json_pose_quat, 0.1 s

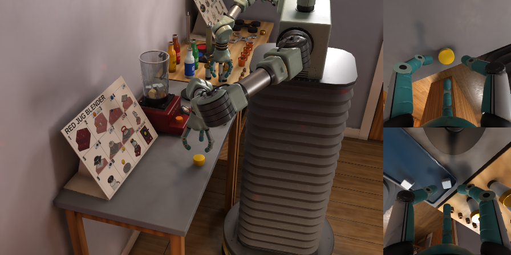R 374 -312 84, 0 0 -100, 16 -99 0, 46, tips 0 -31 147, 27 16 147, -27 15 147. L 349 272 90, 0 0 -100, 0 -100 0, 64, tips 0 40 146, 35 -20 147, -34 -20 146. Base. Camera 57 1598 1084, 20 -81 -56, -97 -23 0
{"right": {"position": [0.374, -0.312, 0.084], "rotation": [0.002, 0.997, 0.078, 0.000], "gripper": 0.046, "thumb": [0.000, -0.031, 0.147], "index": [0.027, 0.016, 0.147], "middle": [-0.027, 0.015, 0.147]}, "left": {"position": [0.349, 0.272, 0.090], "rotation": [0.001, -1.000, -0.002, 0.002], "gripper": 0.064, "thumb": [0.000, 0.040, 0.146], "index": [0.035, -0.020, 0.147], "middle": [-0.034, -0.020, 0.146]}, "base": [0.000, 0.000, 0.000]}

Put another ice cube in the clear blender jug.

{"right": {"position": [0.374, -0.312, 0.080], "rotation": [0.002, 0.997, 0.078, 0.001]}, "left": {"position": [0.348, 0.272, 0.090], "rotation": [0.000, -1.000, -0.002, 0.002], "thumb": [0.000, 0.039, 0.146], "index": [0.034, -0.020, 0.146], "middle": [-0.035, -0.020, 0.146]}}
